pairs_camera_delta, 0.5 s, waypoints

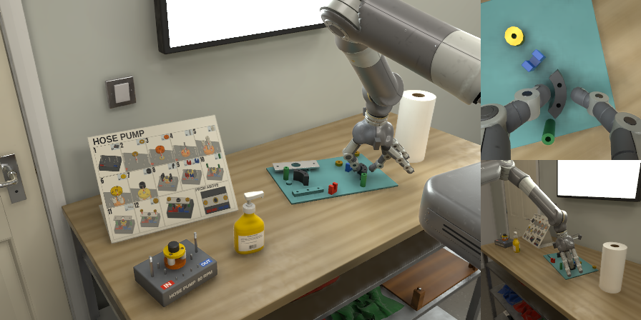R 378 17 1389, 2 73 68, 100 1 -4, 25, tips 0 -25 176, 30 125 157, 0 23 178, -30 125 157. Base. Camera 1535, -1 -89 -46

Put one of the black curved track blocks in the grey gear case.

position x=+0 y=+6 z=+3 rotation rx=+0.1 ry=+0.0 rz=+0.1 grip=-7 thumb thumb_x=+0 thumb_y=+5 thumb_z=+0 index index_x=+0 index_y=+0 index_z=+1 middle middle_x=+0 middle_y=-5 middle_z=+0 ring ring_x=+0 ring_y=+0 ring_z=+0 | base forward=+0 left=+0 turn_left=+0.0
